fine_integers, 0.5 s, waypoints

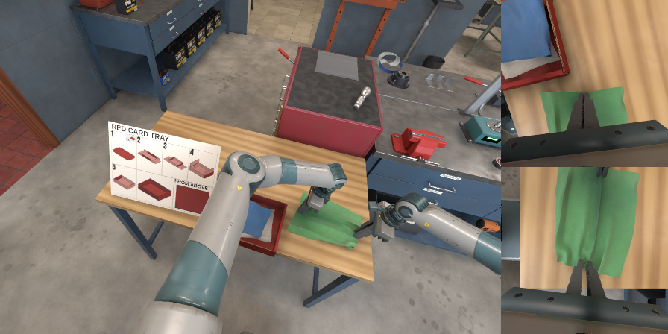R 657 -187 815, 2 19 -98, 100 -10 0, 10. L 688 42 815, 2 15 -99, 99 -10 0, 2. Base. Camera 167 178 1650, 62 12 -78, 29 -95 8
65688,-18733,81537,-22264,-20161,-2242,1013,68836,4169,81484,-22563,-20319,-1726,232,0,0,0

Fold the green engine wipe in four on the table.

66091,-18712,81422,-22281,-20184,-2247,5383,68800,4218,81280,-22533,-20295,-1741,213,-11,-1,2
